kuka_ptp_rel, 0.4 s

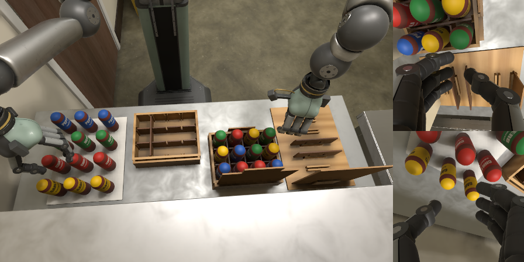R joints 32 -8 25 87 -21 -106 -126, 649 -272 213, 22 18 -96, -59 81 1, 48, tips 0 -33 145, 23 32 146, 0 32 146, -23 32 146. L joints 75 57 -89 88 -68 -11 103, 577 369 167, 17 -3 -99, -95 26 -17, 14, tips 0 17 145, 23 -15 147, 0 -15 147, -23 -15 147. Torso joints 931. Base. Camera 832 68 769, -39 4 -92, 8 100 1

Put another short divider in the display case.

R: GRIP(47.7)
L: PTP_REL {A1 -4.28, A2 1.33, A3 0.98, A4 -13.06, A5 5.15, A6 3.41, A7 -1.54}
L: GRIP(14.0)
